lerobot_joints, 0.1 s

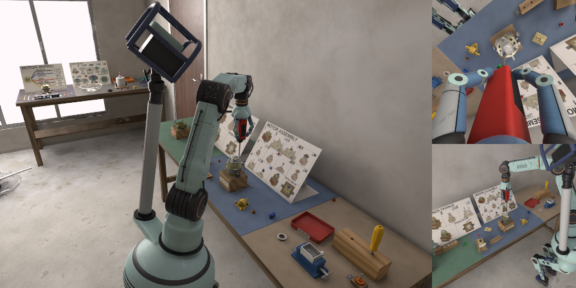R joints -32 10 82 -6 78 11, 415 237 310, 1 0 -100, 93 37 1, 40, tips 0 -30 146, 21 13 146, -25 15 147. Torso joints 166. Base. Camera -450 -710 865, 54 72 -43, 80 -60 1
{"j1.pos": -31.7, "j2.pos": 10.1, "j3.pos": 81.7, "j4.pos": -6.2, "j5.pos": 78.3, "j6.pos": 10.7, "grip.pos": 28, "thumb_x.pos": 0.0, "thumb_y.pos": -29.7, "thumb_z.pos": 146.5, "index_x.pos": 20.8, "index_y.pos": 12.9, "index_z.pos": 145.8, "middle_x.pos": -25.1, "middle_y.pos": 15.1, "middle_z.pos": 146.7, "t1.pos": 166.4, "forward.pos": 0.0, "left.pos": 0.0, "turn_left.pos": 0.0}

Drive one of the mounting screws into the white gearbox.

{"j1.pos": -31.8, "j2.pos": 10.3, "j3.pos": 82.8, "j4.pos": -6.7, "j5.pos": 77.0, "j6.pos": 11.0, "grip.pos": 18, "thumb_x.pos": -1.0, "thumb_y.pos": -4.7, "thumb_z.pos": 135.5, "index_x.pos": -2.2, "index_y.pos": -2.1, "index_z.pos": 132.8, "middle_x.pos": 4.6, "middle_y.pos": -7.3, "middle_z.pos": 128.6, "t1.pos": 166.5, "forward.pos": 0.0, "left.pos": 0.2, "turn_left.pos": 0.0}
